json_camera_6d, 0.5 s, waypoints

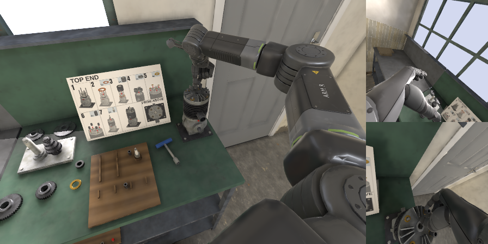R 62 -165 746, -6 77 63, 44 -55 71, 9, tips 15 30 125, 15 65 126, 6 43 74, -10 41 66, -21 39 59. L -454 52 6, 7 -33 94, 100 9 -4, 96, tips 15 12 123, 21 -106 124, 4 -106 125, -13 -107 122, -28 -104 102. Base. Head -34 45. Camera 1473, 0 -70 -71
{"right": {"position": [0.062, -0.165, 0.746], "rotation": [-0.896, -0.318, 0.309, 0.440, -0.549, 0.711], "gripper": 0.009, "thumb": [0.015, 0.030, 0.125], "index": [0.015, 0.065, 0.126], "middle": [0.006, 0.043, 0.074], "ring": [-0.010, 0.041, 0.066], "little": [-0.021, 0.039, 0.059]}, "left": {"position": [-0.454, 0.052, 0.006], "rotation": [0.068, -0.939, -0.338, 0.996, 0.086, -0.039], "gripper": 0.096, "thumb": [0.015, 0.012, 0.123], "index": [0.021, -0.106, 0.124], "middle": [0.004, -0.106, 0.125], "ring": [-0.013, -0.107, 0.122], "little": [-0.028, -0.104, 0.102]}, "base": [0.000, 0.000, 0.000], "head": [-0.587, 0.791]}

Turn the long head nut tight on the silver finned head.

{"right": {"position": [0.074, -0.175, 0.762], "rotation": [-0.895, -0.320, 0.310, 0.442, -0.546, 0.712], "gripper": 0.008, "thumb": [0.016, 0.030, 0.125], "index": [0.015, 0.064, 0.126], "middle": [0.006, 0.043, 0.074], "ring": [-0.010, 0.040, 0.065], "little": [-0.021, 0.039, 0.059]}, "left": {"position": [-0.448, 0.053, 0.003], "rotation": [0.070, -0.939, -0.338, 0.996, 0.087, -0.036], "gripper": 0.096, "thumb": [0.015, 0.012, 0.123], "index": [0.021, -0.106, 0.124], "middle": [0.004, -0.106, 0.125], "ring": [-0.013, -0.107, 0.122], "little": [-0.028, -0.104, 0.102]}, "base": [0.000, 0.000, 0.000], "head": [-0.586, 0.791]}
